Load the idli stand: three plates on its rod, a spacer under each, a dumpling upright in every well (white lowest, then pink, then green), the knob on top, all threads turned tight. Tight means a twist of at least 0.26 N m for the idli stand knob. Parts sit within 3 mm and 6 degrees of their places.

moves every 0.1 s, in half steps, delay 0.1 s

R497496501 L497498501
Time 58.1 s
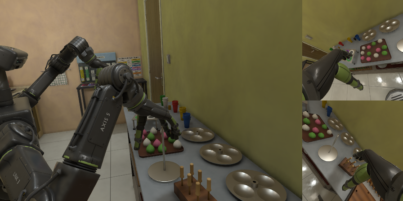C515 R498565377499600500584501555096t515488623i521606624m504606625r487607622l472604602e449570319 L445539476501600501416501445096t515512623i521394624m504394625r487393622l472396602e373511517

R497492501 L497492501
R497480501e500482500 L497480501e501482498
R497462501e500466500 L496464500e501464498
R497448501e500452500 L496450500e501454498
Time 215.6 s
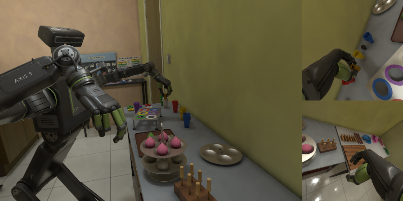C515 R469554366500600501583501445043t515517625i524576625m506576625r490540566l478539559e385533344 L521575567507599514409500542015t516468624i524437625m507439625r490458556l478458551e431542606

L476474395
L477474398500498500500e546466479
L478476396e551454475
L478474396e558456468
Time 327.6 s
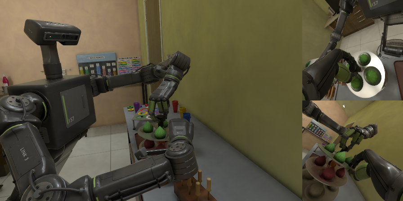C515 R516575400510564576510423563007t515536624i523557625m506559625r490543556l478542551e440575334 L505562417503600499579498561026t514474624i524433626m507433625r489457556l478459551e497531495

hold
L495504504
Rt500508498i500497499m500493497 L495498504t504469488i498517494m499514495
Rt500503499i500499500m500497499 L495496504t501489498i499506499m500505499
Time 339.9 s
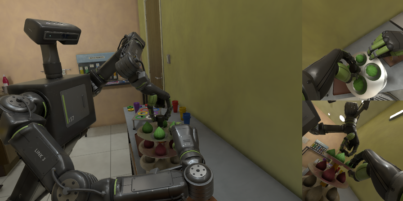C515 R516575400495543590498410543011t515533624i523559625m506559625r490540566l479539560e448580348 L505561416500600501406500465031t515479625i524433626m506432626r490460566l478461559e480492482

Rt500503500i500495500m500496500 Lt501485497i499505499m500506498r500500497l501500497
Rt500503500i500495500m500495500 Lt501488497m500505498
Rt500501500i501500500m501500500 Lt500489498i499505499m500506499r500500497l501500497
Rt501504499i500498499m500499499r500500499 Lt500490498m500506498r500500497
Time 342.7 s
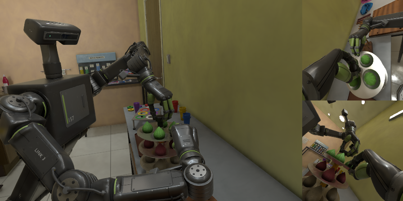C515 R515575400495543590498410543001t515537624i524553625m506554625r490542556l478541551e448581348 L504561416502600501423501563026t520475624i523433625m505435625r490457556l478458551e485501508

L499510502499518502500t496460482m501517492
L498510503500534500500
L498510503500540500500t495460482
L499510502502540501500
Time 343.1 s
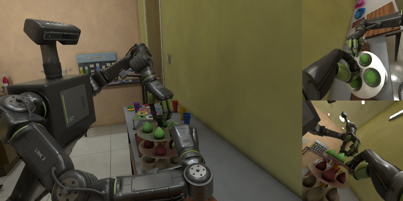C515 R515575400495543590498410543001t515537624i524553625m506554625r490542556l478541551e448581348 L504561417502600501433501574026t520475624i523433625m505434625r490457556l478458551e486504511

L499510502502540501500t494461482e509526515
L499510502500536500500e509524513
L499510502500524500500e506518509
Lt493460483
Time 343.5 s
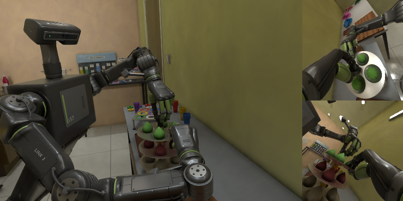C515 R515575400495543590498410543001t515537624i524553625m506554625r490542556l478541551e448580348 L505561417502600501454500589026t520475624i523433625m505435625r490457556l478458551e488508514

hold
Lt492461483
L499510502502504501500
L498510503502518501500t491460482
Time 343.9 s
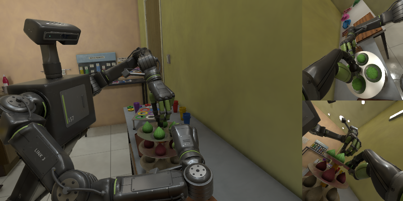C515 R515575400495543590498410543001t515537624i524553625m506554625r490542556l478541551e448581348 L505561417502600501456500590026t519475624i523433625m505435625r490457556l478458551e488509515

L498510503502532501500
L498510503500540500500
L498510503500542500500
L498510503502540501500t490461482
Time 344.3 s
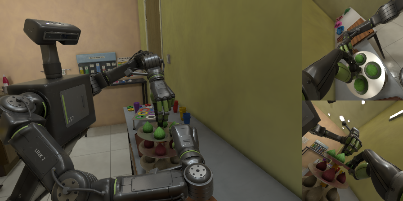C515 R515575400495543590498410543001t515537624i524553625m506554625r490542556l478541551e448581348 L504562417503600501476500597026t519475624i523433625m505434625r490457556l478458551e489513515

L499510502502538501500
Rt500513495i498493497 L497510501501526503500
hold
hold
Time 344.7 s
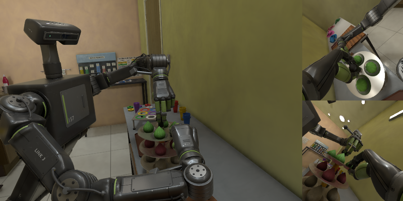C515 R515575400495543590498410543001t516537624i524553625m506554625r490542556l478541551e448581348 L505562417502600500496500600026t518475624i523433625m505435625r490457556l478458551e491518515

L494510501500504500500
hold
hold
L496510500502520501500e506512490
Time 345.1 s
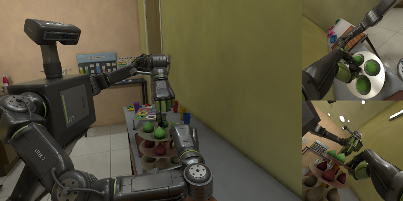C515 R515575400495543590498410543001t516537624i524553625m506554625r490542556l478541551e448581348 L505562417503600500496500600026t518475624i522433625m505434625r490457556l478458551e491519515

L496510500502536501500e511522483
L494510501502542501500e513528480
L494510501502540501500e512528481
L496510500502526501500e509522486
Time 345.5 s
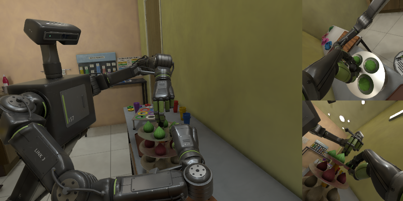C515 R515575400495543590498410543001t516537624i524553625m506554625r490542556l478541551e448581348 L505562417503600500517499599026t518475624i522433625m505435625r490457556l478458551e493521513

Le504512493
L496510502501506503500
Rt499514496m500495498
hold
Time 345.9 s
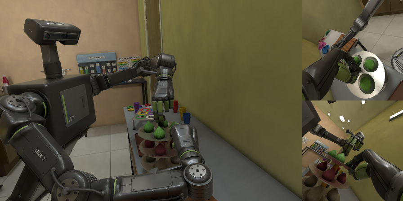C515 R515575400495543590498410543001t516537624i524553625m506554625r490542556l478541551e448581348 L505562417502600500523499597026t519475624i522433625m505435625r490457556l478458551e493523512

L496510500500508500500
L496510500500520500500
L494510501502532501500
L496510500502538501500
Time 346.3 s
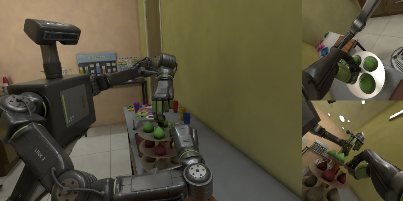C515 R515575400495543590498410543001t516537624i524553625m506554625r490542556l478541551e448581348 L505562417503600500531500595026t519475624i522433625m505435625r490457556l478458551e494524511

L496510500502538501500
L494510501502526501500i499520493m501516493
hold
L494510501
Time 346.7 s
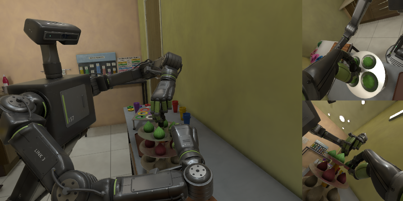C515 R515575400495543590498410543001t516538624i524553625m506554625r490542556l478541551e448581348 L505562417503600500547499588026t520475624i523433625m506435624r490457556l478458551e495526507

Rt498514495
hold
L494506501502496501500e499496502
L494502501502488501500e496492510
L494500501500484500500
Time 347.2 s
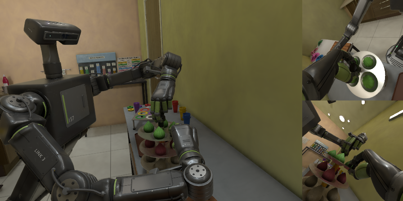C515 R515575400495543590498410543001t515538624i524553625m506554625r490542556l478541551e448581348 L505562417503600500543498590026t520475624i524434625m506435625r490457556l478458551e495526507

Rt499510496i498495498m500496498 L494496501499482502500t494468488i499514496m500512496
Rt499503499i499498500m500499500 Lt497489498i499505499m500505499
Rt500499500i500501500m500501500 Lt502501500i499499500m500500499
Rt500497500i501503500m500503500 L496498500500502500500t502503500i499497500m500498499
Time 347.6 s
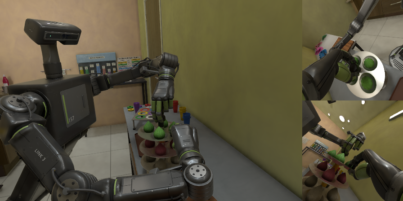C515 R515575400495543590498410543002t515537624i524554626m506554625r490542556l478541551e448581348 L505561417502600500534499594028t518476624i525433625m506434625r490457556l478458551e494524510

Rt500495500i500505499m500505500 Lt501504499i500495500m500496499
Rt500489500i501513500m500513500r500500503l500499502 Lt498509499i500489500m500489500r500502503l501502504
Rt500493500i500510500m500510500r500499504l500498505 Lt496507500i500492500m500491501r500501503l500501503
Rm500506500r500498507l500499504 Lt496503501r500502506l501502506
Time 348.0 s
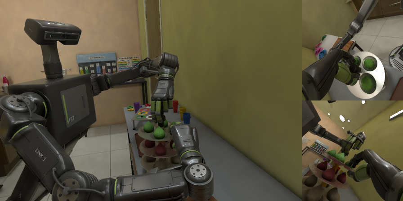C515 R516575400495543590498410543019t516529624i524563625m506564625r490542558l478541553e448581348 L505561417502600500534499594043t519483624i524425625m506426625r490458558l478460553e494524510

Rr500500504 Ll500500504
Rr500501503l501500502 Lt499498500l501500502
R498498499r500500502 Lr500500502l500500502
R503498488r500500502l500500502 Lr500500502
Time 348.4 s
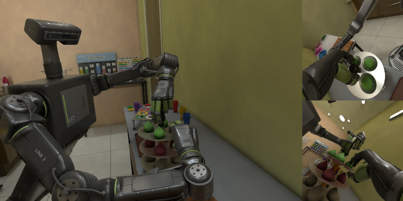C515 R516575400495543590498410543024t516527624i524567625m506567625r490542563l478540557e448581348 L505561417502600500534499594046t516484624i524423625m506423625r490459562l478460557e494524510

R508498476l500500502
R512496458r500499501 Lr500500502l501500501
R516498449r500499501 Ll501500501
R513498454
